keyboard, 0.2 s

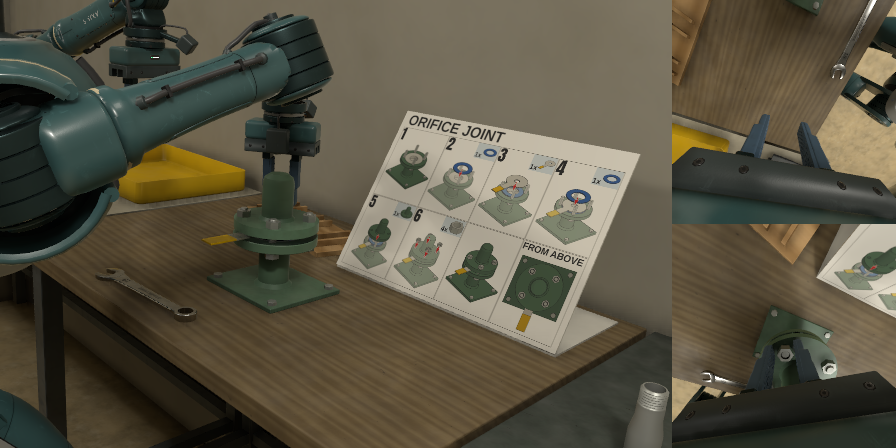R -67 279 1101, 2 100 -1, 99 -2 -17, 27. L -309 190 1204, 0 100 0, -61 0 -79, 40. Base. Camera 412, 2 28 96, 100 -8 0

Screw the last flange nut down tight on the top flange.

R> a2 f1 s1 q26
